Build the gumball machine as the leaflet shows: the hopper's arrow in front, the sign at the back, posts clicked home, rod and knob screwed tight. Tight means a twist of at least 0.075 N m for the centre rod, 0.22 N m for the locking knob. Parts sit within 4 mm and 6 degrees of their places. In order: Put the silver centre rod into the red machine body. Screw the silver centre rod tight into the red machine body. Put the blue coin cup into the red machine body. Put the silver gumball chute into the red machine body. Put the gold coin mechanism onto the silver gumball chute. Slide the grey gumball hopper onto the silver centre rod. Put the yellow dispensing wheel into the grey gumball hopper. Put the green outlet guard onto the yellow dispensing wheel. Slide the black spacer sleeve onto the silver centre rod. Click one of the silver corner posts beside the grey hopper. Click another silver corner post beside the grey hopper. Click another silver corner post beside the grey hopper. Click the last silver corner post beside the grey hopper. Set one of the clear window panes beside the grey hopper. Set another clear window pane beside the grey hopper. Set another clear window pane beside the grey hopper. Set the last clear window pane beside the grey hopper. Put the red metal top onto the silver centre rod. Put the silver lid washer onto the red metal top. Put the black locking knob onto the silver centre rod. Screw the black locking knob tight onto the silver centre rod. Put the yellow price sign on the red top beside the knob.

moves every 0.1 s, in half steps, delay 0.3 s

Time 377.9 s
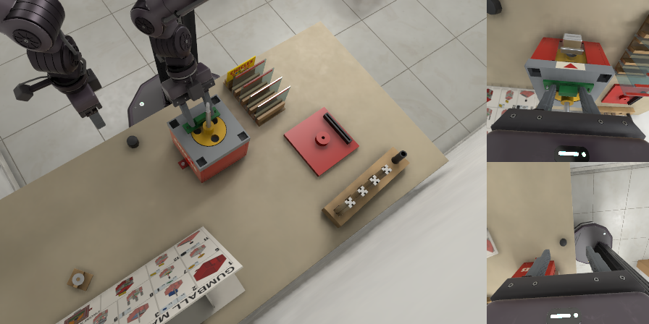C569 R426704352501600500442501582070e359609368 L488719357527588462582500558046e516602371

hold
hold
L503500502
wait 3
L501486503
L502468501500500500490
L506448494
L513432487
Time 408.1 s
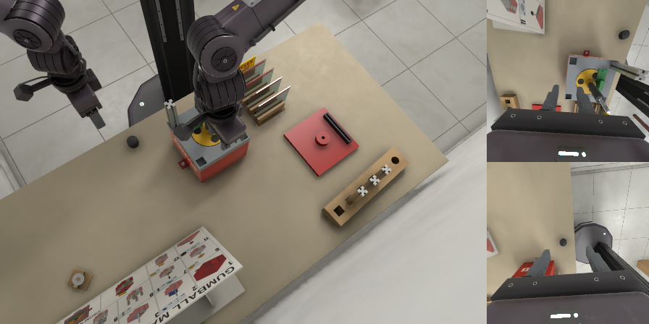C569 R426704352501600500442501582070e359609368 L504696331500600500441500580034e553599382

L600510466498496499500e527530503
L599510470
L598510472
L600510476500498500500e514528500
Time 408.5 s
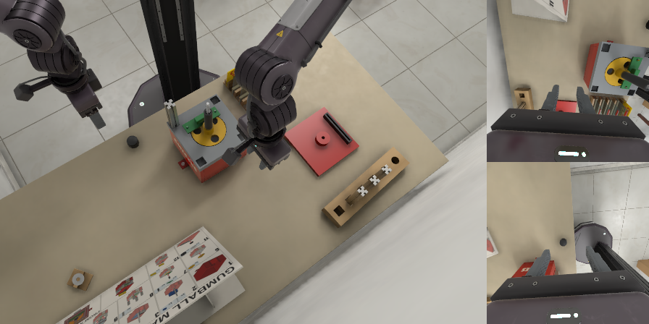C569 R426704351501600500442501582070e359609368 L526699321500600500439499579034e560603384

L603510479500496500500
L602510484
L603508487498498499500e506530494
L603510494
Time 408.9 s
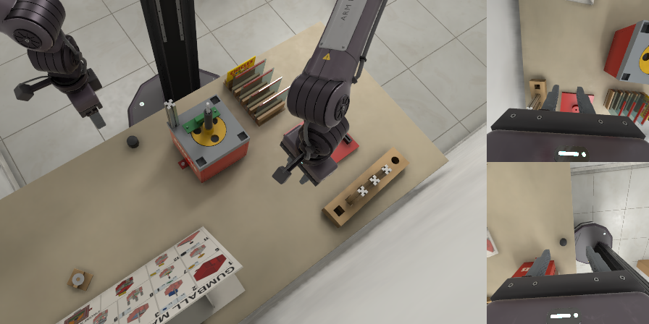C569 R426704352501600500442501582070e359609368 L549702315499600500438499578034e564608385

L603512501
L597514502e494536487
L588520501498498499500e487548479
L555530503e480542479
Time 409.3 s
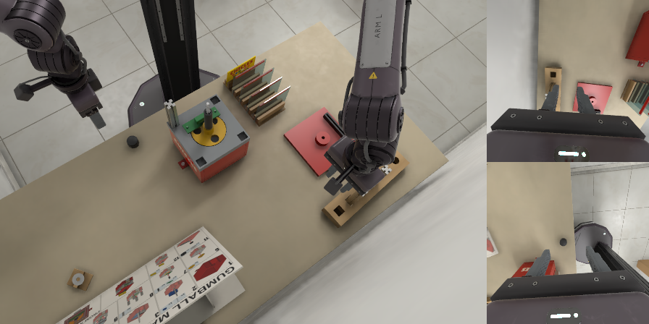C569 R426704352500600500442501582070e359609368 L572704312500600500437500577034e566613385

L519532503
L501520503
L498504503
hold
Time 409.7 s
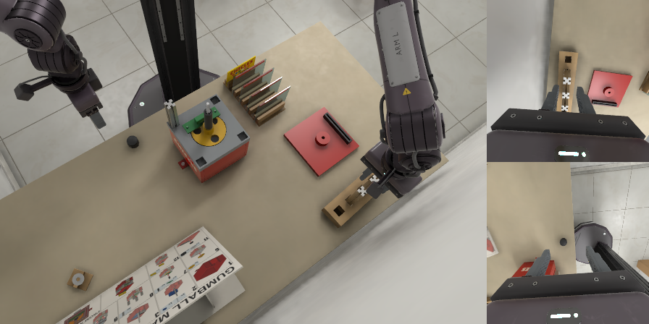C569 R427703351500600500442501582070e359609368 L588710313499600500436500577034e565620383

hold
hold
hold
L497498505
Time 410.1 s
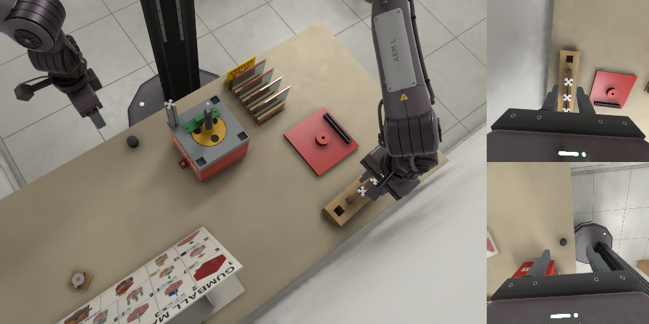C569 R426703352500600500442501582070e359609368 L588712312500600500436500577034e565621383

L496498507
hold
L497498505
hold
hold
